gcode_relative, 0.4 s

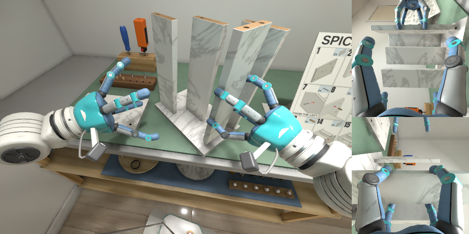R 393 -21 180, 59 81 0, 57 -42 71, 101, tips 0 -58 124, 57 0 123, 0 57 123, -56 0 123. L 342 156 183, 70 -72 3, -49 -51 -71, 126, tips 0 86 115, 86 0 115, 0 -86 115, -86 0 115. Base. Head 17 48. Camera 150 23 372, 64 20 -74, 30 -95 0

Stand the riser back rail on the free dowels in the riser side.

T1 G91 G1 X-1.0 Y-0.2 Z-10.3 A0.0 B0.0 C0.0 S85.9
T1 M100 (ring) 0.2 1.0 -0.1
